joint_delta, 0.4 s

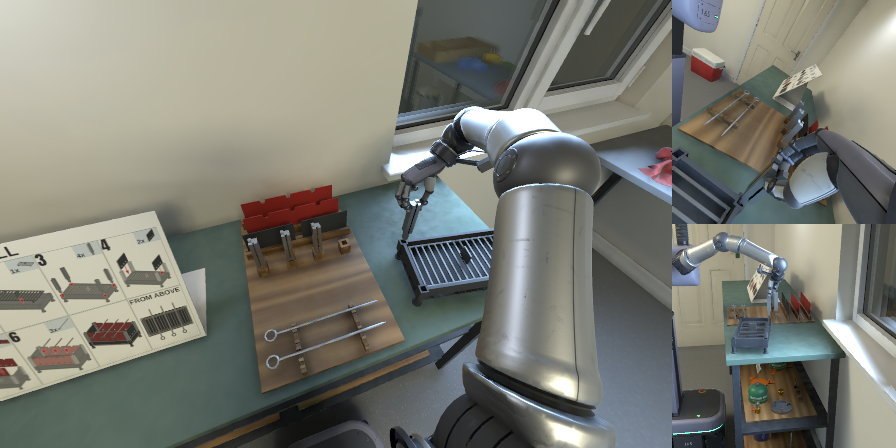R joints 127 31 -10 54 23 -93 -106, 488 -332 195, -25 9 -96, 21 98 4, 15, tips 13 24 104, 20 51 106, 6 52 105, -8 36 47. Torso joints 802. Base. Head -18 48. Camera 127 -27 623, 64 -21 -74, -31 -95 0

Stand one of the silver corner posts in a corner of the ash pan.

R493502502501501507497485t501515496i499492498m499493498r500500500 B500500500
